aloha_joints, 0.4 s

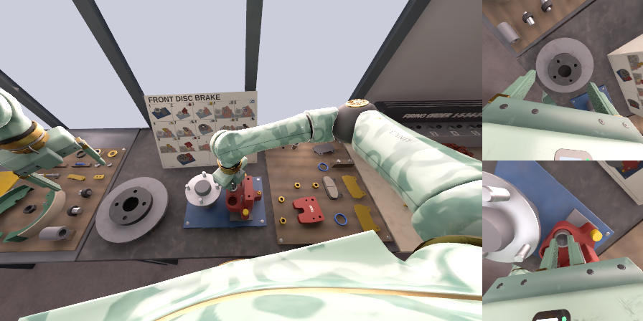R joints 78 19 -100 102 99 -94 75, 385 -39 80, 0 0 -100, 64 -77 0, 19. L joints 118 66 -122 107 124 -93 100, 431 367 224, 0 0 -100, 57 -82 0, 100. Torso joints 396. Base. Head -12 54. Camera 118 -15 595, 57 -12 -81, -21 -98 0
[2.052, 1.152, -2.124, 1.870, 2.159, -1.619, 1.747, 0.91, 1.358, 0.332, -1.748, 1.775, 1.732, -1.639, 1.304, 0.18, 0.396, 0.000, 0.000, 0.000, -0.208, 0.943]

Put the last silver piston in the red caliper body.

[2.051, 1.152, -2.125, 1.870, 2.157, -1.617, 1.747, 0.91, 1.371, 0.338, -1.739, 1.790, 1.750, -1.655, 1.315, 0.18, 0.396, 0.000, 0.000, 0.000, -0.208, 0.943]
